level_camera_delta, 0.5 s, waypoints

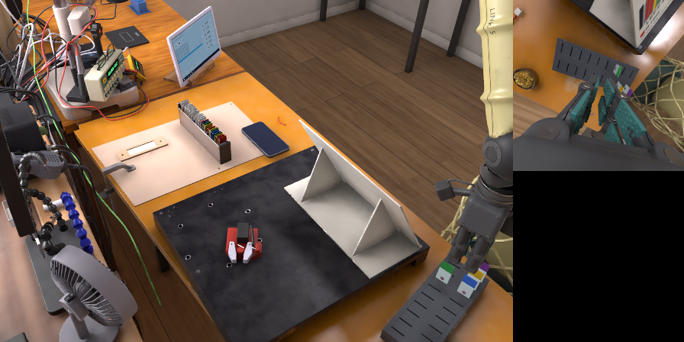R 356 649 507, -1 100 0, 67 1 74, 12. Base. Camera 824, 0 67 74, 100 1 0

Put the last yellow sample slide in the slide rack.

R559545535501506499500 B500500500
